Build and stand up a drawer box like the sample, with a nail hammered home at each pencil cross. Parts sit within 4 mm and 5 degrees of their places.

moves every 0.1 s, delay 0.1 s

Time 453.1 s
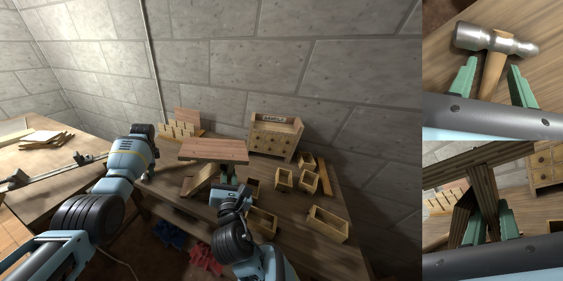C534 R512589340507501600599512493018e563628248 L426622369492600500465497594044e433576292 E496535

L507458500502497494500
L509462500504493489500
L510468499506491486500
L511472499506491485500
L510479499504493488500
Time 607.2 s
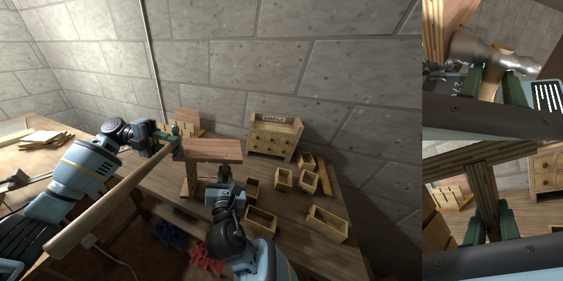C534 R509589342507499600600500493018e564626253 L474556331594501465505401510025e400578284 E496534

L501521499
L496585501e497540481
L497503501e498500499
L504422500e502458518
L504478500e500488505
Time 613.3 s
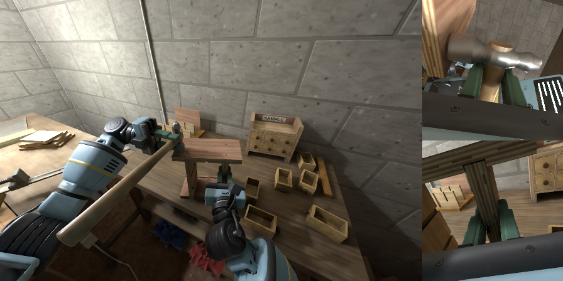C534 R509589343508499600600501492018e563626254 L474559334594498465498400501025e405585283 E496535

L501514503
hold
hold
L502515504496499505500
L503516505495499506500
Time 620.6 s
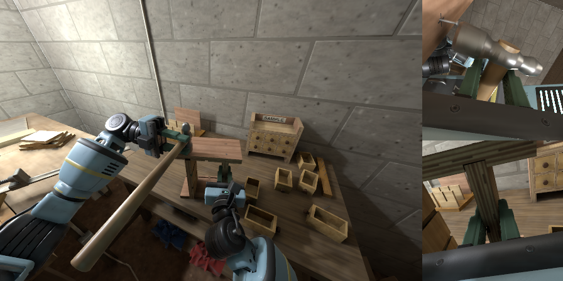C534 R509589343508500600600501492018e563626254 L481556327593505465508401506029e403585282 E496535

hold
L500517507
L500519507
L500520507
L499520507
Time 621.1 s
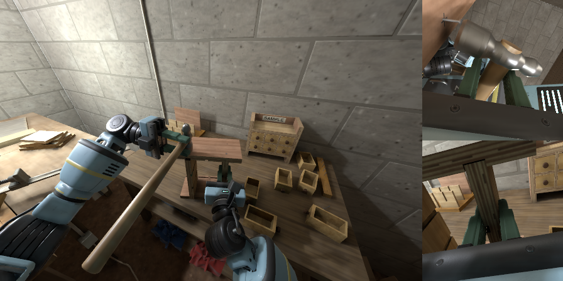C534 R509589344508500600600501492018e563626255 L482558327593505464508400506032e403585282 E496535

L499519506
L498518506
L498517507
L498518507
hold
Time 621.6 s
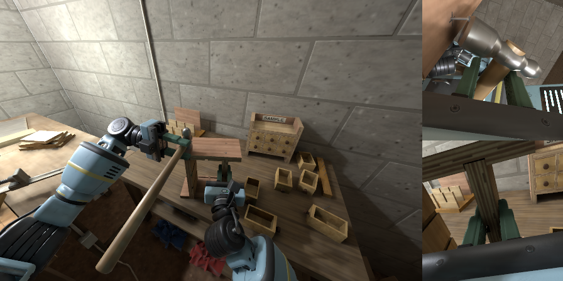C534 R508589344508499600600501492018e563626255 L482560326593505464508400505035e403587282 E496535

hold
hold
L498510510
L498506510
L498502510
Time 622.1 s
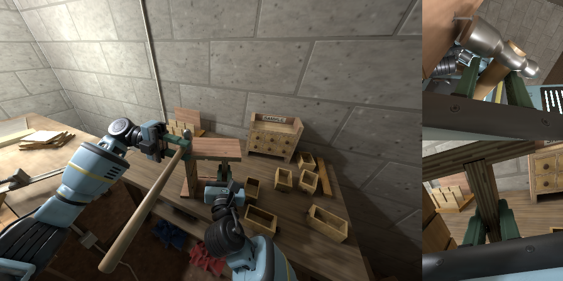C534 R508588344508499600600501492018e563626255 L482560327593506464509401507034e403586282 E496535

L499499508
L499496506
L499494505
L499491504e497491503
L500488502
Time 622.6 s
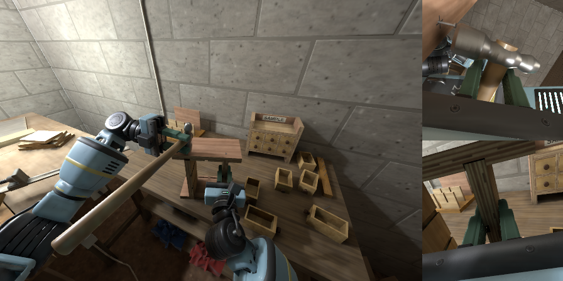C534 R508589343507498600600501493018e564626253 L482555328594506465510401509026e403583283 E496535

L500487501
L500486500
L500491500
hold
hold
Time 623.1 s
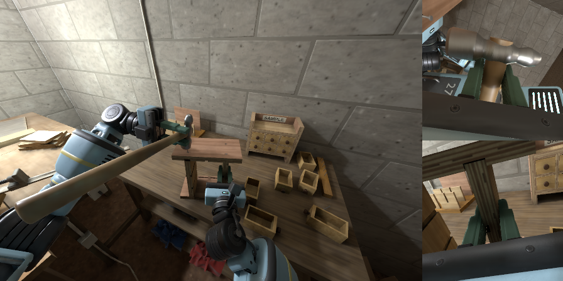C534 R509589343507498600600501493018e564626253 L481550328594506465511401510025e403580284 E496535

hold
L499497502500500496500
L497494504501500492500
L495491506502500490500
L495490507502499489500
L496492506501499490500
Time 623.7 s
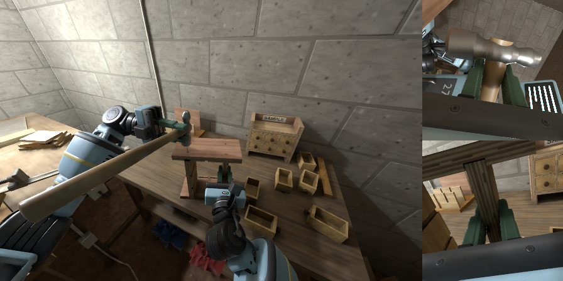C534 R509589343507498600600501493018e564626253 L480547330594496466499400508025e406583284 E496535

L497494504501500492500
L498496502
hold
hold
R500503500
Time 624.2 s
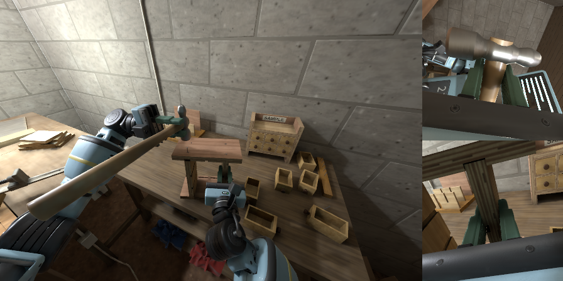C534 R509589343507498600600501493018e564626253 L479545332593488466490401507025e407584284 E496535

R500504500
R500505500
R500506500
hold
hold
hold
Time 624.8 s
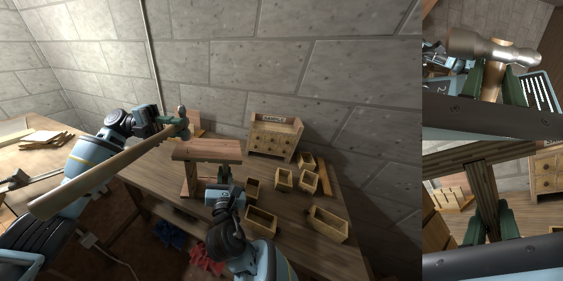C534 R509589342507497600600501493018e564626253 L479545332593488466490401506025e407584284 E496535

R500505503
R500506504
R500506505
hold
hold
R500506504
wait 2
L500502493
L500504482e487511489
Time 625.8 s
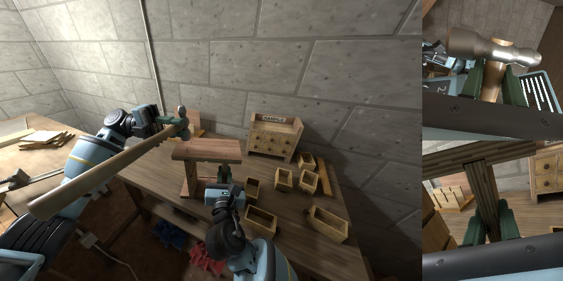C534 R508589343507498600600501493018e564626253 L479545331593488466490401506025e407585284 E496535

L499507473e482516483
L498511469
L498523479
L499534492
L500534500
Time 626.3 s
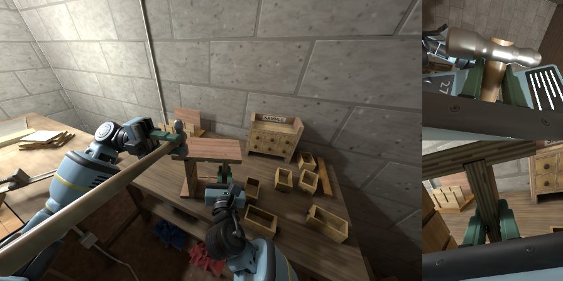C534 R508589343507497600600501493018e564626254 L478553318593488466490401506025e400595274 E496535

L501529502
L501520504e507509496
L500513505e508507499
L500506504e505503500
Le502501500
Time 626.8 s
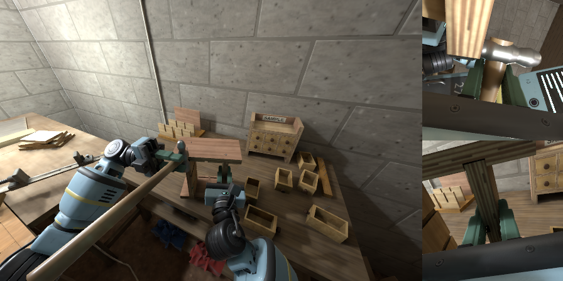C534 R508589343507497600600501493018e564626253 L478565319593488466490401507025e403600271 E496535

hold
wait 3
L500499502
L500499503
hold
L501500502
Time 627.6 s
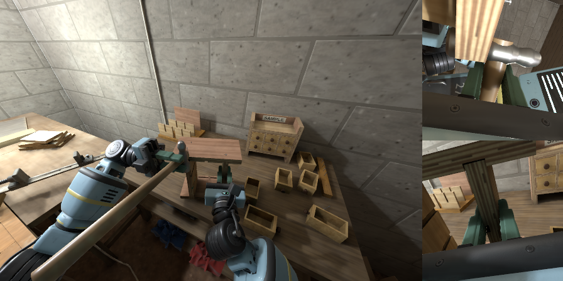C534 R508589343507497600600501493018e564626253 L479565320593488466490401506025e404600272 E496535

hold
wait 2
L500500502
L500500503
L500500504
hold
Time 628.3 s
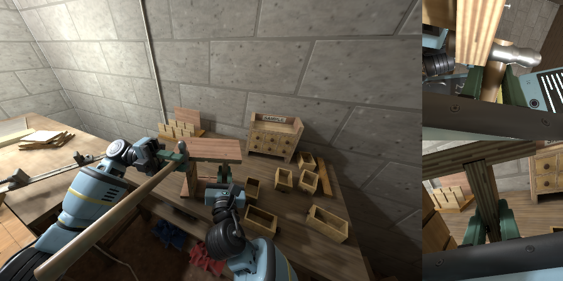C534 R508589343507497600600501493018e564626254 L479565320593488466490401506025e404600272 E496535

L501500503
L501499503
L500499504
hold
L500500504
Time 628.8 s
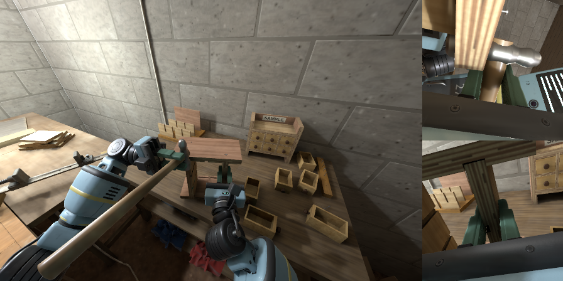C534 R508589343508498600600501493018e564626254 L479565322593488465490401507025e405599273 E496535

L501500504
R500501501500500500500 L500501501
L500500501
L500500501
hold
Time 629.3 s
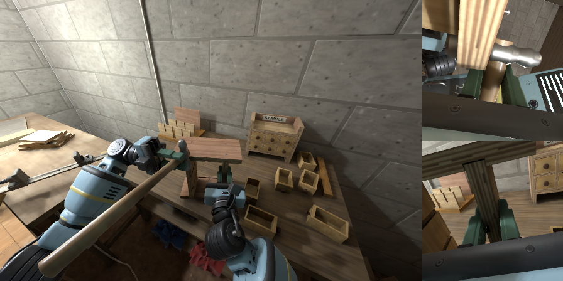C534 R509589343508498600600501492018e564626253 L479566322593488466490401507025e405599273 E496535

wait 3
L501499502
L501499503
L501499504
L501499505
L501499505
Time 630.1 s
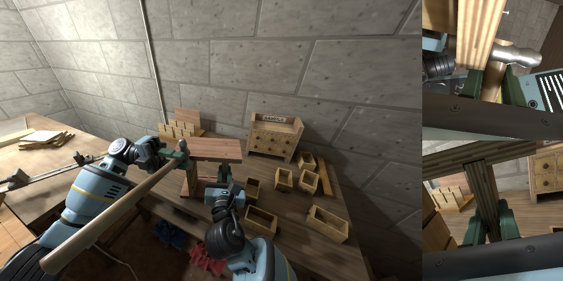C534 R509589343508498600600502492018e563626254 L479565322593488465490401507025e406598273 E496535

L501499505
L500500505
L500500504501499500500
hold
hold
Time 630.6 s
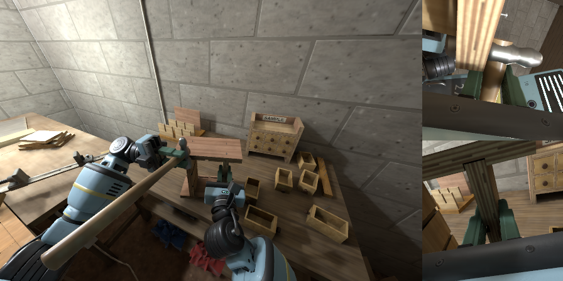C534 R509589343509498600600502491018e563626254 L479565323593488465490401507025e406598274 E496535

L501500504
L501500506
L501500507
L501500507
L501500506
hold
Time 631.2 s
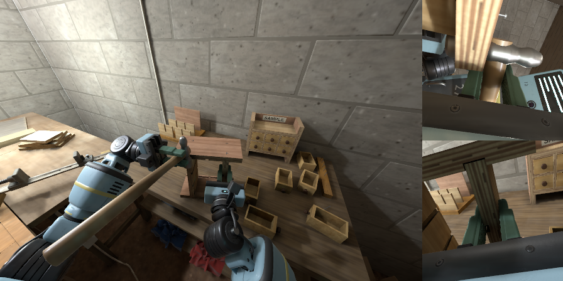C534 R509589344510498599599503490018e562626254 L479565325593488465490401508025e407597275 E496535

hold
L501500501
L501500498
L500500495
L500500493
L499500490
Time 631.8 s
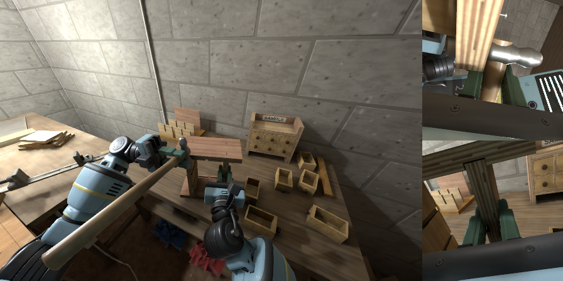C534 R509589343509497600600502491018e563626253 L479565323593488466490401506025e406599273 E496535

L499499488
L499491488
L497483489
L488475496e489489503
L480470503e487483507
